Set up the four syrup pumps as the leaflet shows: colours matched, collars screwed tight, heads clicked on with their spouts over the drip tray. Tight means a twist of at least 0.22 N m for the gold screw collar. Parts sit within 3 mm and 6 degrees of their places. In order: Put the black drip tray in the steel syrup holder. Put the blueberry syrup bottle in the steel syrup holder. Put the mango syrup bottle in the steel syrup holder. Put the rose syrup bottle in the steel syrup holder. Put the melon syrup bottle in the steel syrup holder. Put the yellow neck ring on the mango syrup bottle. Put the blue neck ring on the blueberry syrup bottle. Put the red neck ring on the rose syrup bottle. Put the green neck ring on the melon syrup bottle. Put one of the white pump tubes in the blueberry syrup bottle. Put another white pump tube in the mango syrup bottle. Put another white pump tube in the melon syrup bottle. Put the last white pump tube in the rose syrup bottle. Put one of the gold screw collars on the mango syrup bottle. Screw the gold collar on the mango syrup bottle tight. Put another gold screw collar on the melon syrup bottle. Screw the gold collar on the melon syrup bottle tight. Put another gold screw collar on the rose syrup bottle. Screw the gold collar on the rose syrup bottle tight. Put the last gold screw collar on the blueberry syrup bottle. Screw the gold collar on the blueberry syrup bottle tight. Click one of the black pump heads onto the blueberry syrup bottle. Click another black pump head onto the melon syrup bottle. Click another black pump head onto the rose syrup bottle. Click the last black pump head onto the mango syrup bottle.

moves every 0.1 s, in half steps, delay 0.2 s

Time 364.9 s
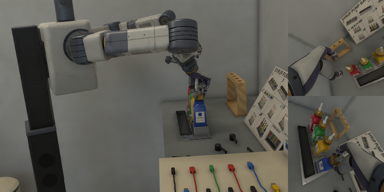C515 R553601607500600501572500569029t510525624i525567626m506571625r490542556l478542551e529526510 L556566674500600500400500503049t516485624i524421625m506421626r490459566l479461560e458530712

Rt510520495i497489497m500489497r500501500
Rt502505499i499497499m500497499r500499500
R501498497t499499500i500502500m500501500
Rt500497500i500504500m500503500r500499500
Rt501493500i500508500m500506500r500499501l500499501
R500500500t503488500i500513499m500512499r500497503l500500503
Rt504491501i498511500m500508500r500499506l500499504
Rt503496501i498505500m500502500l501497504
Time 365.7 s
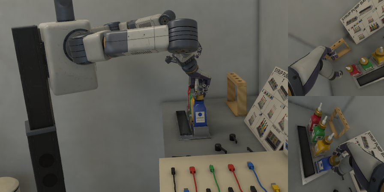C515 R553600606499600501573500568041t511519624i526574626m506576625r490541556l478541551e529525510 L556566674500600500400500503049t516485624i524421625m506421626r490459566l479461560e458530712

Rt502500500i498499500r500500503l501498505
Rt501501500r500500502l500500503
Rr500500502l500500503
R500498500r500500502
Rr500500502
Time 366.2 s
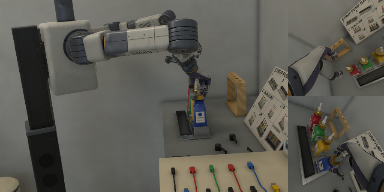C515 R553600607500600501573500568052t514513624i524580625m506580625r490540563l478540558e529526510 L556566674500600500400500503049t516485624i524421625m506421626r490459566l479461560e458530712

R500496500r500500502l501500501
R500488500r500500502
R500462500
R501438494500502500500
R509430480500504500500e487460480
